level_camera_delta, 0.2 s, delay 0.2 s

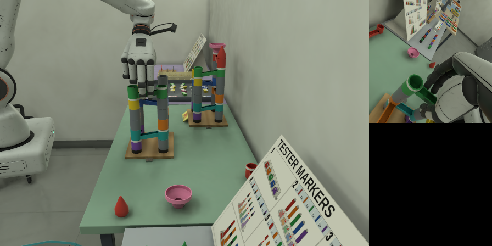R -128 310 1031, -2 100 -1, 4 0 -100, 34, tips 21 39 177, 33 94 178, 9 94 178, -14 58 90, -30 56 84. Base. Camera 556, 0 38 92, 100 0 0

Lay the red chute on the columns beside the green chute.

R512454475500481500514t500493500i500506500m500507500r500500503l501500501 B500500500
